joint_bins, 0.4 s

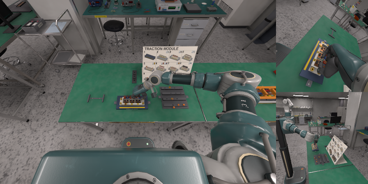R joints 71 41 -102 105 95 -43 -32, 404 -9 88, -13 -5 -99, 2 100 -5, 8, tips 18 30 107, 18 64 108, 6 43 74, -9 40 66, -21 39 59. Torso joints 785. Base. Head 0 60. Camera 120 -3 689, 50 0 -87, 0 -100 0

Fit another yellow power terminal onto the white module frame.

122 169 139 116 168 110 56 22 128 128 128 128 128 128 128 128 128 128 128 128 128 128 128 128 128 128 128 128 128
